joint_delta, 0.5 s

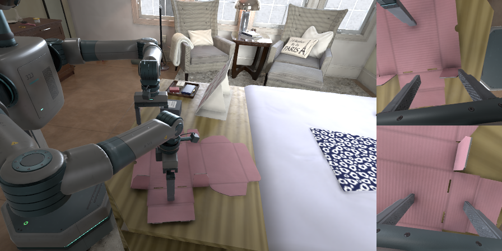R joints 90 43 -97 96 89 -83 48, 625 -255 15, 0 0 -100, 10 -100 0, 128. L joints 91 14 -87 101 92 -89 2, 541 -30 87, 0 -7 -100, -100 -10 0, 98. Torso joints 445. Base. Camera 657 -763 641, 4 81 -59, 100 -2 4

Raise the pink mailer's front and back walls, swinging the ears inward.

R489498496494494509494501 L490482488347488511365499 B500500500
